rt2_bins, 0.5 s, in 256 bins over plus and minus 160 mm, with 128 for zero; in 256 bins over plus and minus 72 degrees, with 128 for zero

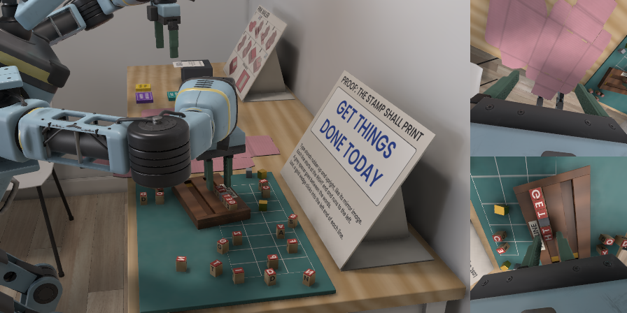R 498 -265 59, 1 0 -100, -100 4 -1, 30. L 520 137 273, 0 0 -100, 0 -100 0, 110. Base. Camera 74 -1271 620, 38 83 -41, 91 -42 1

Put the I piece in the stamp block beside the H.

0 108 55 139 128 128 122 185 128 128 128 128 128 128 0 128 128 128
